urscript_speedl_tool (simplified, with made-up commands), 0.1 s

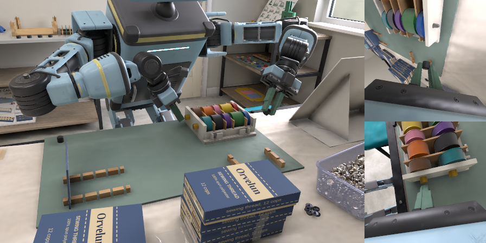R 1 407 872, 47 87 17, 35 0 -94, 0. L 271 348 817, -40 73 -55, 87 50 3, 17. Base. Camera 454, 1 44 90, 100 -2 0

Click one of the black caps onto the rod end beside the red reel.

right: speedl(in_tool([0.000, 0.000, 0.000, 0.00, 0.00, 0.00]), a=5)
right: rq_move(255)
left: speedl(in_tool([0.083, 0.003, -0.037, -0.01, 0.12, -0.72]), a=5)
left: rq_move(255)
set_base([0.000, 0.000, 0.00])
